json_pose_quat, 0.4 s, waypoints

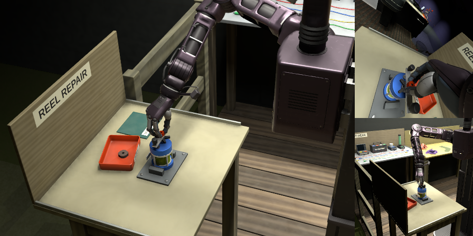R 473 -10 133, 0 0 -100, 50 87 0, 14, tips 13 26 105, 20 50 106, 5 54 105, -9 33 55, -18 33 50. Base. Camera -99 1067 1075, 35 -73 -59, -92 -39 -6
{"arm": {"position": [0.473, -0.010, 0.133], "rotation": [0.002, -0.257, -0.966, 0.001], "gripper": 0.014, "thumb": [0.013, 0.026, 0.105], "index": [0.020, 0.050, 0.106], "middle": [0.005, 0.054, 0.105], "ring": [-0.009, 0.033, 0.055], "little": [-0.018, 0.033, 0.050]}, "base": [0.000, 0.000, 0.000]}

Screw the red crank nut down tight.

{"arm": {"position": [0.473, -0.011, 0.132], "rotation": [0.001, -0.569, -0.823, 0.000], "gripper": 0.000, "thumb": [0.014, 0.041, 0.100], "index": [0.019, 0.044, 0.103], "middle": [0.005, 0.047, 0.103], "ring": [-0.009, 0.033, 0.052], "little": [-0.017, 0.033, 0.048]}}
